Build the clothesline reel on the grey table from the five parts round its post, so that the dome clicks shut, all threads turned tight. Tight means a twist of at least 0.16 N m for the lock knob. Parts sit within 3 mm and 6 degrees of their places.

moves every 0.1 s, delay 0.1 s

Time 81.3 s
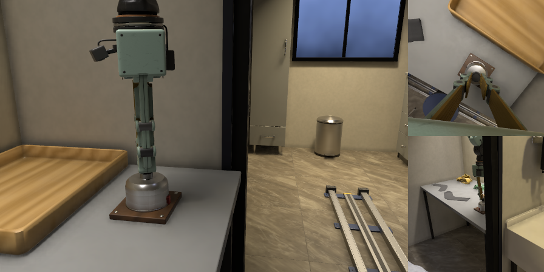C516 R472556413500600500477500597026e531371397

hold
R500500500500504500500
R500500500500508500500
R500500500500507500500
hold
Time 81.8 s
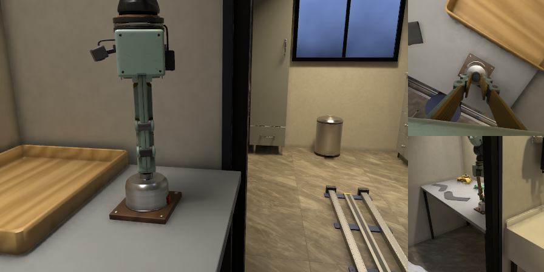C516 R472556413500600500483500599026e531371397

hold
hold
hold
hold
R500501500
hold
hold
R500501500500501500516
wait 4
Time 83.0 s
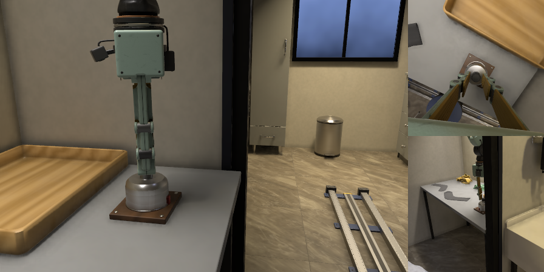C516 R472557413500600500484500599042e531371397

hold
R500494500500500500528
R500482500
R503467499
R508456498
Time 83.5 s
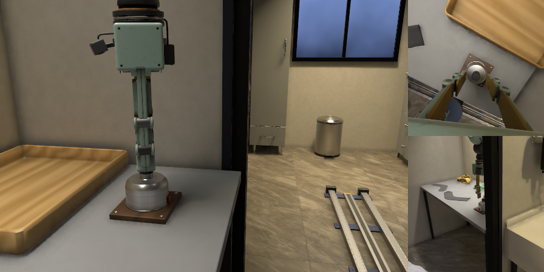C516 R472552413500600500484500599070e533369397

R516452497
R525455496
R527463495
R521472496
R512483498
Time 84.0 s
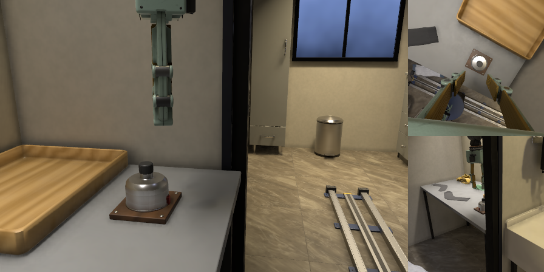C516 R482530411498600500484499599070e547350393

R505493500
R501499500
hold
R500500500
hold
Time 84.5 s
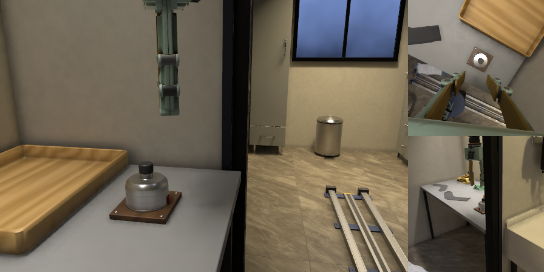C516 R484527411500600500484500599070e551346393

hold
hold
hold
hold
hold
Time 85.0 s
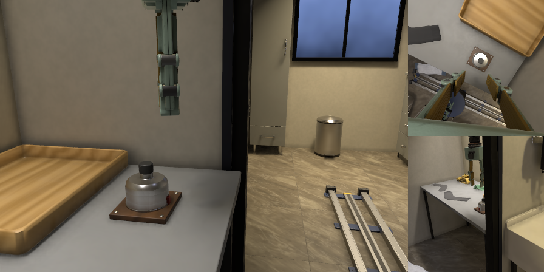C516 R484527411500600500484500599070e551346393

hold
hold
hold
hold
hold
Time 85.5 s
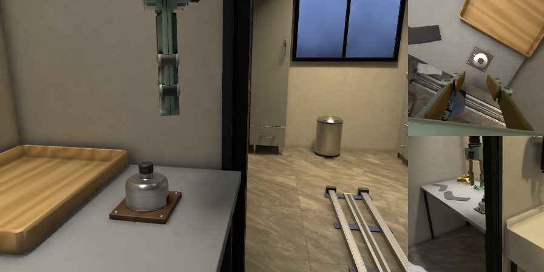C516 R484527411500600500484500599070e551346393

done
